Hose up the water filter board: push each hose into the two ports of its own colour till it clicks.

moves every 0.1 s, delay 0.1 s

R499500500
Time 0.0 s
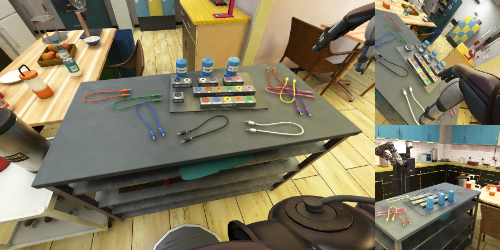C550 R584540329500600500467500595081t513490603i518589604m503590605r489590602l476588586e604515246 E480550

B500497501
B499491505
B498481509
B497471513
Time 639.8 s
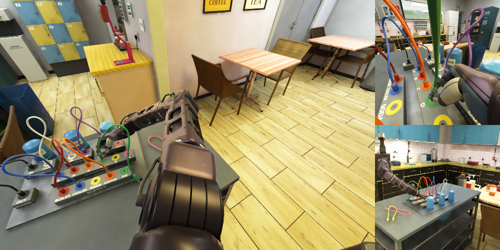C541 R411630349468571437407490536003t514529604i513551605m506538553r491536547l482535542e498568345 E414541

R501502497
R500503498
R499503498
R499503498502500498500
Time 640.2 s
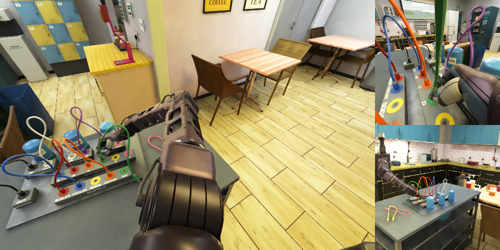C541 R411632348468571437407490536003t514529604i513551605m506538553r491536547l482535542e498568345 E414541

R498502497505500494500t499512496
R498501496507501492500
R497501496509501492500
R497501497507500494500
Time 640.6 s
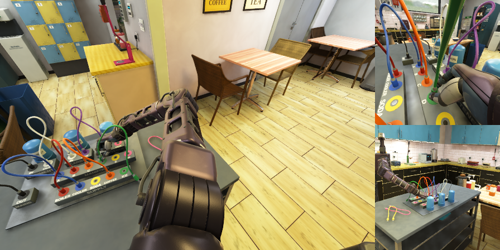C541 R411633347474577442407495536003t514529604i513551605m506538553r491536547l482535542e497567345 E414541

R498501498503500497500t499515495i503484494
Rt499518493i503481492
Rt500520492i504479491
Rt500523490i504477489
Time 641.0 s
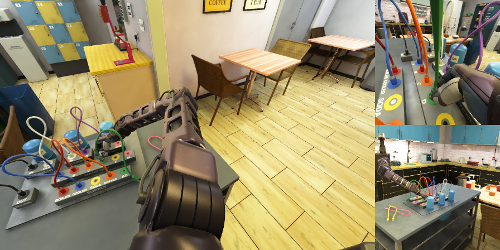C541 R410633347477581446407497536002t514529604i513550605m506538553r491536547l482535542e497566345 E414541

Rt501525488i505475487
Rt501526487i505474486
Rt501527487i505473485
R500501499501500499500t501529486i505471484
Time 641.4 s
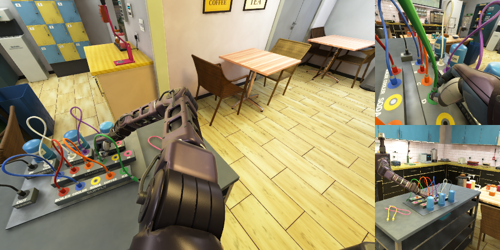C541 R410633347477581446407498536002t514530604i514550605m506538553r491536547l482535542e497566345 E414541

R500501500
R500504500t502529485
R500506500
R501508499
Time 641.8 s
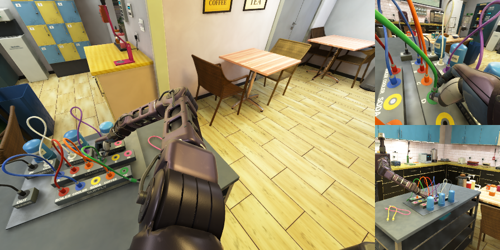C541 R410633347478581446407498536002t513529604i514550605m506538553r491536547l482535542e497566345 E414541

R501508499
R501509499
R501510498
R501512498
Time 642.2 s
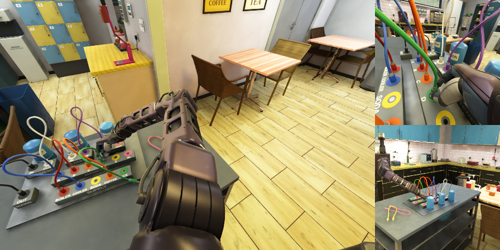C541 R410635348477581447407497536001t514530604i514550605m506538553r491536547l482535542e496567346 E414541

R501514498
R501512499
Rt502529486
hold
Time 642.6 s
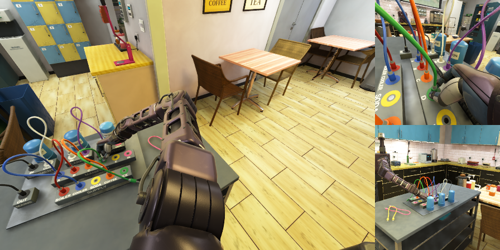C541 R410636348476581447407497536001t515531604i514551605m506538553r491536547l482535542e496569346 E414541

hold
R501502499t501527487i505472485
R501496499t500525488i504474487
R500495500t500523489i504475488
Rt501522490i504476489
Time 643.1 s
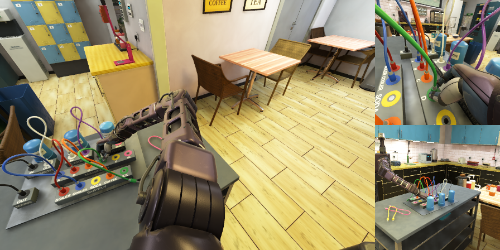C541 R411636347477581446407498536001t515530604i513551605m506538553r491536547l482535542e497567345 E414541

Ri504477490
Rt502521491i504478490
Rt502516494i503483493
Rt500505498i501494498
R501498500t500499500i500501500
Rt500497500i499503500
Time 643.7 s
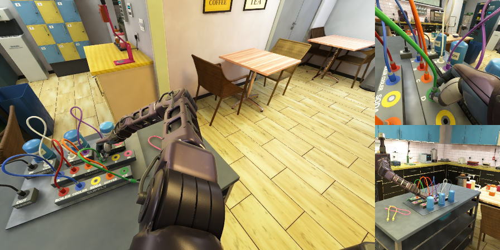C541 R411635347478581446407498536003t514529604i514552606m506538553r491536547l482535542e497567345 E414541

Rt500495500i500505500
Rt499493500i499506499m500499504r500499503l501498502
Ri499504499m500498506l500498504
Rt499497500i499501500m499499507r500498506l500499503
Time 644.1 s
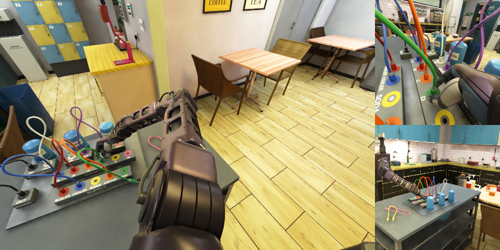C541 R411635347478581447407498536011t514523604i513557605m506537555r491535548l482534543e497567345 E414541

R500499499t499497500i500501500m499500505r500499503l500499505
R502494502m500500502
R506487505i500501500m500500502r500500502l501500503
R514478509501497499500
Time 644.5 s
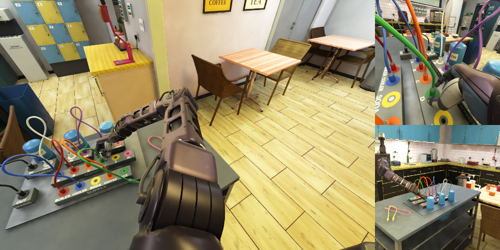C541 R411633348478581446407498536015t513520604i513559605m505536560r491534552l482532548e497566345 E414541

R523470512502492497500l501500501
R532467511503488495500m500501501r500500502l500500501
R538470506504485493500
R542476497505483493500
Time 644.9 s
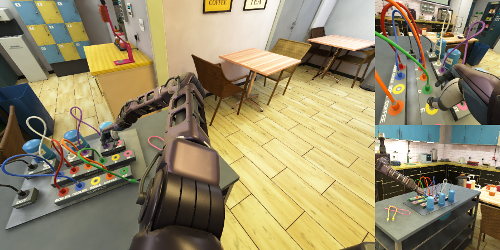C541 R425620353491585448402503521016t513520604i513559605m505536562r492534555l482533550e503552345 E414541

R546482490506482493500e518471496
R547488484506481493500
R547492482506482494500
R539496483505485495500
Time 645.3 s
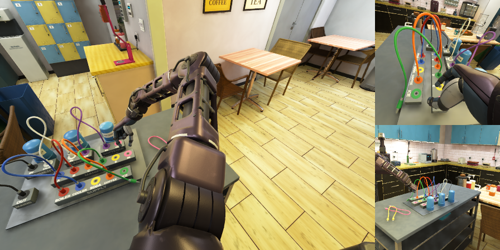C541 R445615348512589456401511496016t513520604i513559605m505537562r492534555l482533550e511538343 E414541

R530497485504488496500
R517499491502493497500
hold
hold
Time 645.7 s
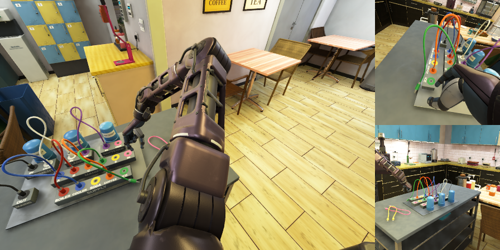C541 R453614344520590461402515486016t513520604i513559605m505537562r492534555l482533550e514533341 E414541

R499500499
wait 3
R499500499
hold
R499500498
hold
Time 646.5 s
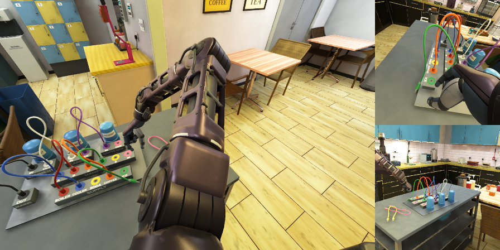C541 R453614344520590461402516486016t513520604i513559605m505537562r492534555l482533550e514533341 E414541

hold
R503499494
R507497487
R514494476
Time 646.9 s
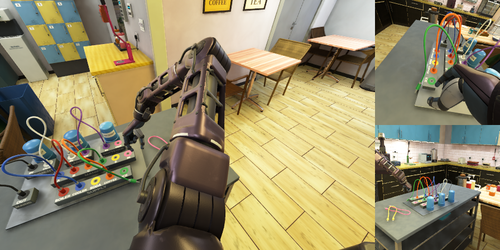C541 R454614343520590461402516486016t513520604i513559605m505537562r492534555l482533550e515533340 E414541

R519492467498500500500
R523491461493499500500
R524491459488499501500
R524491459485499501500
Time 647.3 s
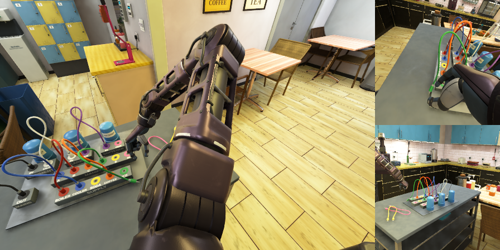C541 R461611331520588458402515485016t513520604i513559605m505537562r492534555l482533550e521526336 E414541

R525491459485499500500e522500491
R525491459485499500500
R524491459486499501500
R520492465488499500500
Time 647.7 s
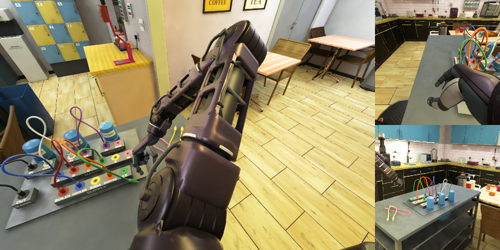C541 R472607313519578440402510481016t513520604i513559605m505537562r492534555l482533550e530525332 E414541

R515494472490499500500
R508497485
hold
hold
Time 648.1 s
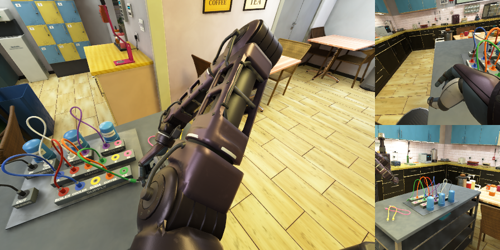C541 R478604301519569430402506479016t513520604i513559605m505537562r492534555l482533550e534524329 E414541

hold
hold
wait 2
R498500499
hold
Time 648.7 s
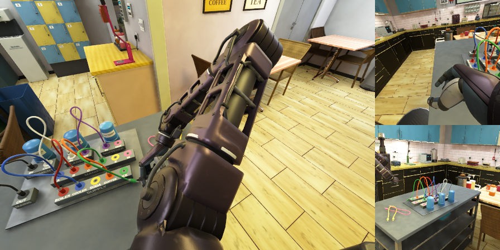C541 R478604301519569430402506479016t513520604i513559605m505537562r492534555l482533550e534524329 E414541

hold
hold
B501504500
B505514499
B511528499
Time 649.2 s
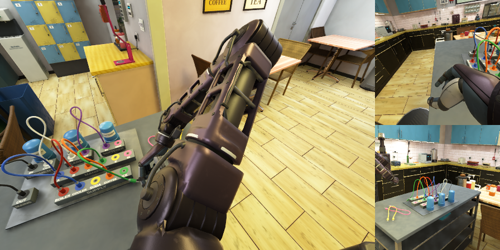C541 R478604301519569430402506479016t513520604i513559605m505537562r492534555l482533550e534524329 E414541

B516541498
B518550498
B519553498
B519550498
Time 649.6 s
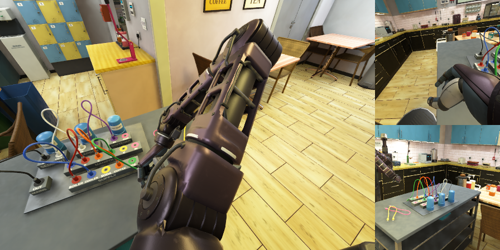C541 R478604300519569430402506479016t513520604i513559605m505537562r492534555l482533550e534524329 E414541

R501501502499500500500 B516542498
R500501503 B511530498
B505515499
hold
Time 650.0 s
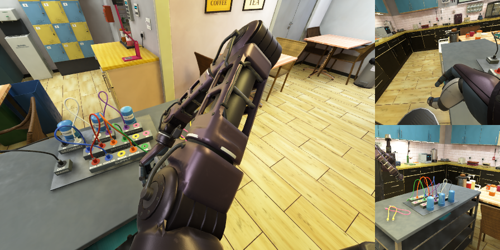C541 R479604302520569430402506479016t513520604i513559605m505537562r492534555l482533550e535524331 E414541

hold
hold
hold
hold
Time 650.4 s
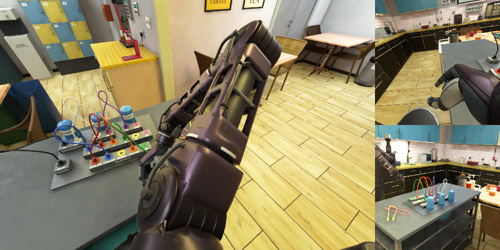C541 R478604301519568430402506479016t513520604i513559605m505537562r492534555l482533550e533524329 E414541

hold
hold
hold
R497502504503496499500
